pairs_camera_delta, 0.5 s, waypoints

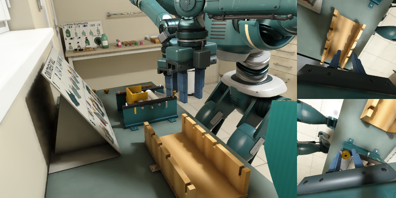R 85 -29 779, 6 92 38, -59 34 -74, 33. L 103 -9 538, 6 92 38, 87 -23 43, 35. Base. Camera 384, -6 -92 -38

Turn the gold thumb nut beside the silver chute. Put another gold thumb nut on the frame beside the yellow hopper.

R: position x=-26 y=-47 z=+5 rotation rx=-0.3 ry=-5.8 rz=-2.4 | L: position x=-7 y=-23 z=+66 rotation rx=-2.0 ry=-31.1 rz=-12.5 | base forward=+0 left=+0 turn_left=+0.0
